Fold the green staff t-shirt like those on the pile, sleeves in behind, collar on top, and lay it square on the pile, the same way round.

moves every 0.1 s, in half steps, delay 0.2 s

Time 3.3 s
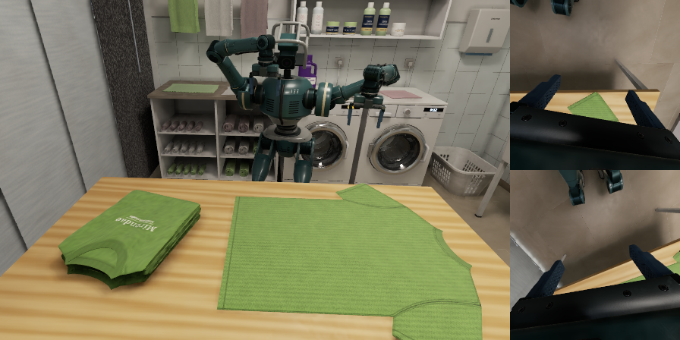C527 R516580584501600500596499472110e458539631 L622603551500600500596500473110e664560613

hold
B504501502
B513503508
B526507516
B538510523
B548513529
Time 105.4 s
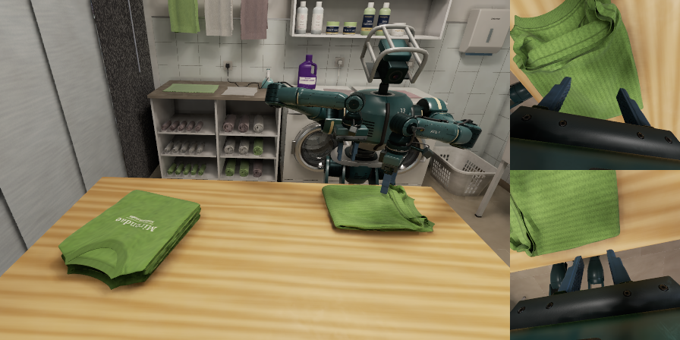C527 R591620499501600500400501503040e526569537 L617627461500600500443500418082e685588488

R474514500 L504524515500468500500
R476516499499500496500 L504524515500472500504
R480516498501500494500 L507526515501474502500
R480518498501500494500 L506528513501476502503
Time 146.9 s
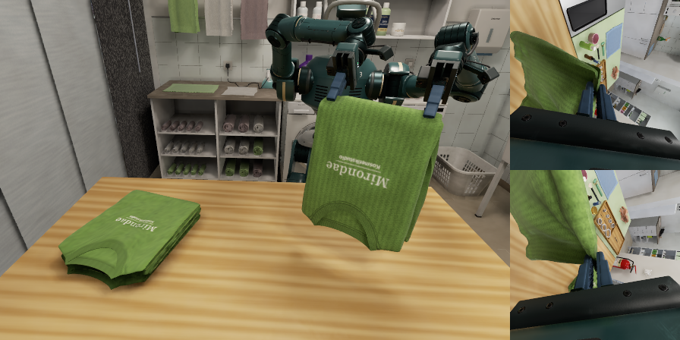C527 R549545420459564435466423446007e526511515 L592546392459564435466423446008e665544474

R482498468494492502500 L489500483495490504500
R484498470494492502500 L489498483494492502500
R482498471495492504500 L489498483494492502500
R483500472495492504500 L489498483495492504500
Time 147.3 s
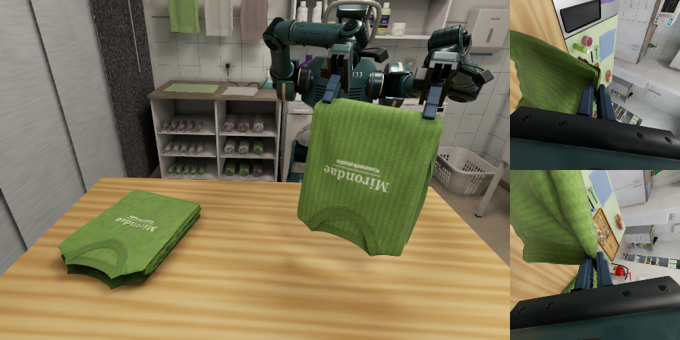C527 R545545413462560430471420447007e523514514 L590545388462560430472420447008e661544473

R483498472496492501500 L489498486497492502500
R484498474496492501500 L489500486496492501500
R484498474497492502500 L489498486496492501500
R486498476497494502500 L490500487497494502500
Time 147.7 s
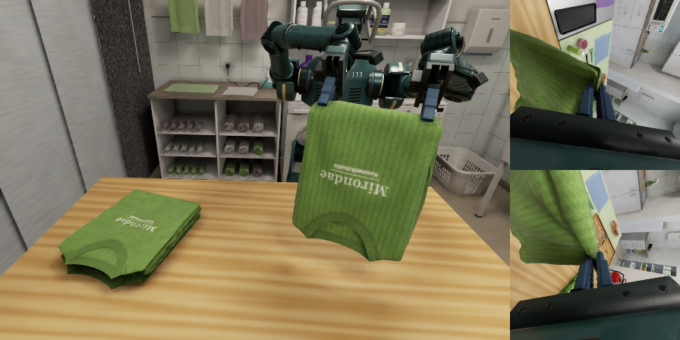C527 R541545406465558426475418448007e522517512 L588545384465558426476418448008e657544472

R487500477496494501500 L490498487497494502500
R487500480496494501500 L492500486497494502500
R487498480496494501500 L491498489496494501500
R489498483497494502500 L493500491496496501500
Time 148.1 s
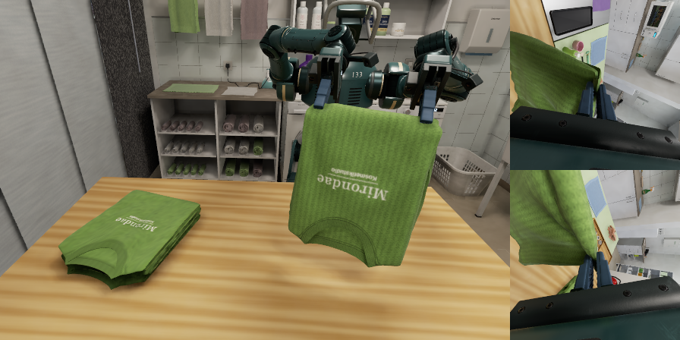C527 R538545401468555423479417449007e521519510 L585545381468556423479417448008e653543472

R492500483 L493498491497496502500
R490498485498496501500 L493500491498496501500
R492498486497496500500 L494498492498496501500
R491500489497496500500 L495498494498496501500
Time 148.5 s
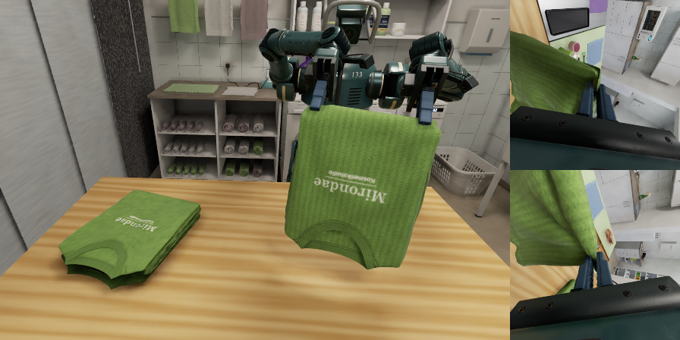C527 R535545397470554421482416449007e520522509 L584545379470554421482416450007e650543472

R495500491 L495498497
R498498494 L498500497
hold
hold
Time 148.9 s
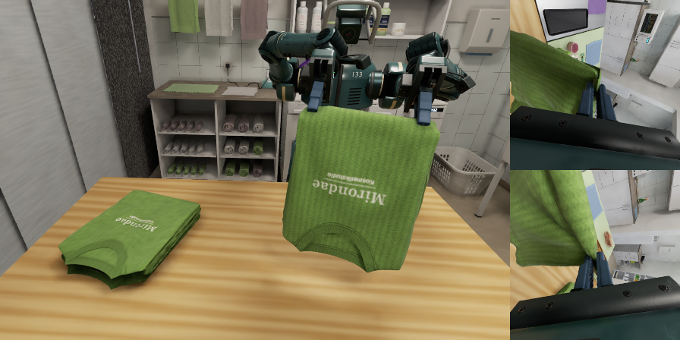C527 R534545395472553420483415450007e520523508 L582545378472553420483415450007e647543472

hold
hold
hold
hold
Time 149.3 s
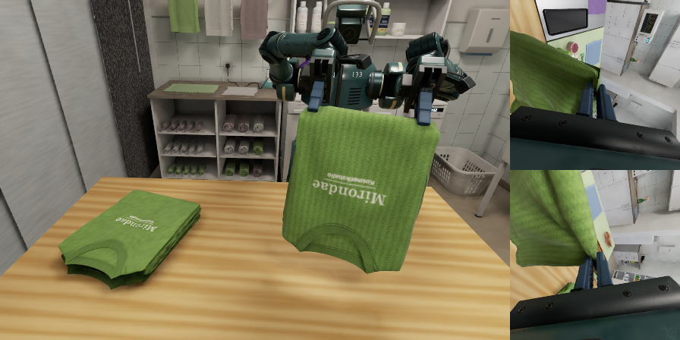C527 R534545395472553420483415450007e520523508 L582545378472553420483415450007e647543472

hold
hold
hold
hold
hold
R500500500
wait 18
B500498500
B501496500
B502493500
B503491500
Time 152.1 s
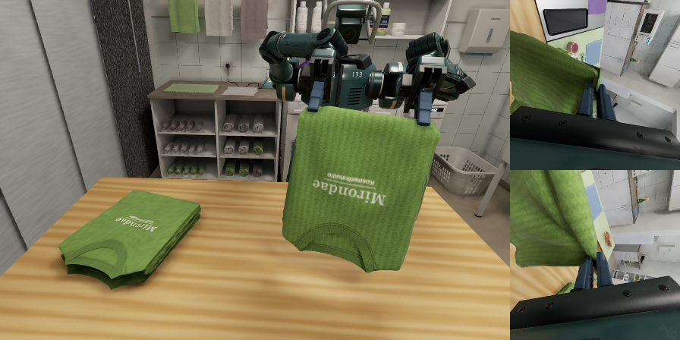C527 R534545395472553420483415450007e520523508 L582545378472553420483415450007e647543472

B503489500
B503487500
B504484500
B505482499
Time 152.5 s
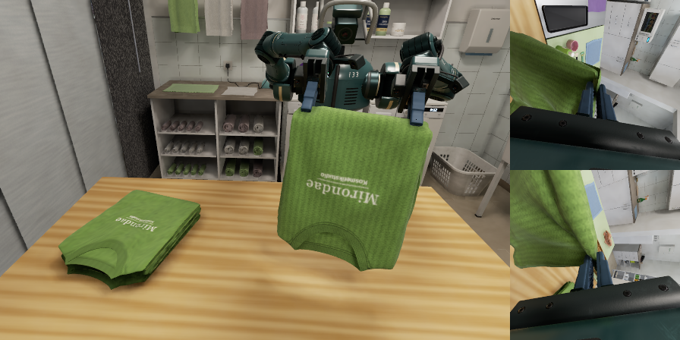C527 R530545395472553420483415450007e516523508 L578545378472553420483415450007e643543472

B505480499
B505478500
B506476500
B507475500
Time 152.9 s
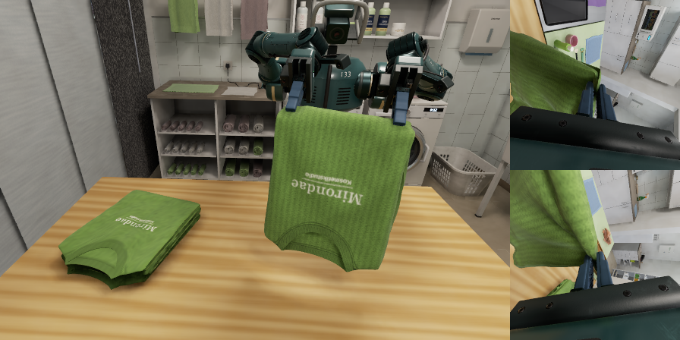C527 R521545395472553420483415450007e508523508 L570545377471553420483415450007e635543472

B507473499
B507471499
B508469500
B508468500
